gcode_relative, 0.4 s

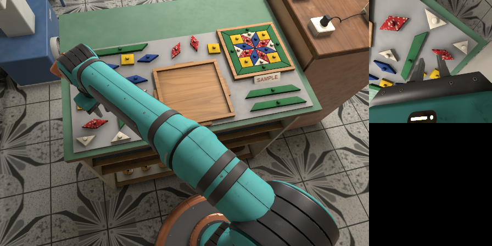R 563 331 91, -1 0 -100, -68 73 1, 31. Base. Camera 147 191 815, 39 -14 -91, -22 -97 5

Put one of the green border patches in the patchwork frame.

G91 G1 X41.4 Y-26.1 Z-11.8 A-0.2 B0.2 C4.7 S30.6
